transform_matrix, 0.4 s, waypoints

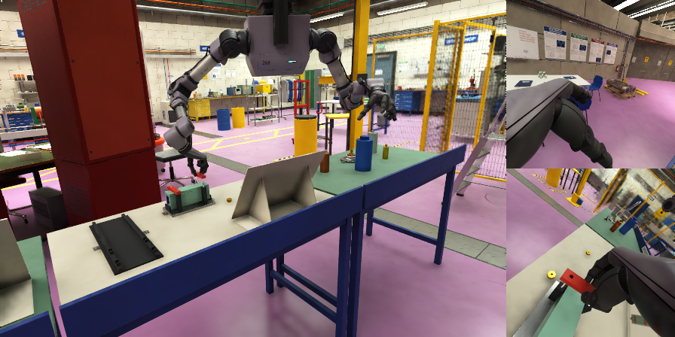R 126 -419 158, -3 0 -100, -52 85 2, 16, tips 15 33 124, 22 63 125, 5 63 125, -12 43 56, -28 40 51. L 459 262 427, 40 -63 -66, -92 -32 -24, 96, tips 15 12 123, 26 -105 124, 5 -106 125, -16 -106 122, -40 -102 103. Base. Camera 1521 -317 569, -95 11 -28, 13 99 -4
right matrix: -0.853 -0.521 -0.031 0.126 -0.521 0.853 0.000 -0.419 0.026 0.016 -1.000 0.158; gripper: 0.016; thumb: 0.015 0.033 0.124; index: 0.022 0.063 0.125; middle: 0.005 0.063 0.125; ring: -0.012 0.043 0.056; little: -0.028 0.040 0.051
left matrix: 0.061 -0.915 0.398 0.459 -0.704 -0.323 -0.633 0.262 0.708 -0.242 -0.664 0.427; gripper: 0.096; thumb: 0.015 0.012 0.123; index: 0.026 -0.105 0.124; middle: 0.005 -0.106 0.125; ring: -0.016 -0.106 0.122; little: -0.040 -0.102 0.103
base: 0.000 0.000 0.000

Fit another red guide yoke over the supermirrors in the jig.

right matrix: -0.858 -0.513 -0.030 0.125 -0.514 0.858 0.006 -0.418 0.023 0.020 -1.000 0.146; gripper: 0.001; thumb: 0.020 0.067 0.108; index: 0.020 0.044 0.117; middle: 0.005 0.046 0.117; little: -0.027 0.039 0.051
left matrix: 0.053 -0.914 0.403 0.459 -0.701 -0.322 -0.636 0.262 0.711 -0.249 -0.658 0.427
